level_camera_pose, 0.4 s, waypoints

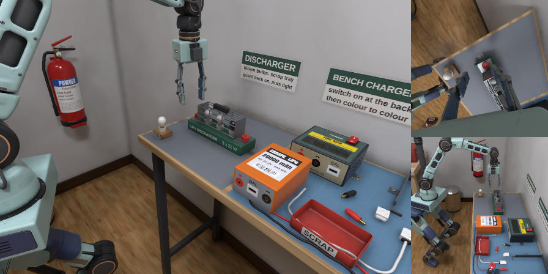R -38 292 805, 4 100 3, 85 -5 52, 63. Base. Camera 417, 1 49 87, 100 -3 0
R491573451504600503585495552063 B500500500

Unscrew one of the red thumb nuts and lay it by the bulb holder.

R494581455500600500593500538040
